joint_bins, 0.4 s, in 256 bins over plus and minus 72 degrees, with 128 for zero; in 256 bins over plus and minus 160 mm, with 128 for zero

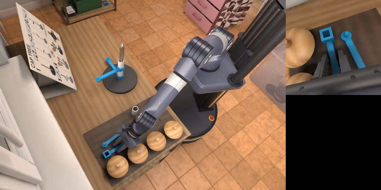R joints -37 68 59 154 -20 37, 641 396 27, 54 21 -81, 37 -93 0, 26. Torso joints 457. Base. Camera 707 644 1005, -21 -45 -87, -97 20 13

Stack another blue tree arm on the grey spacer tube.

128 128 128 128 128 128 14 128 128 128 128
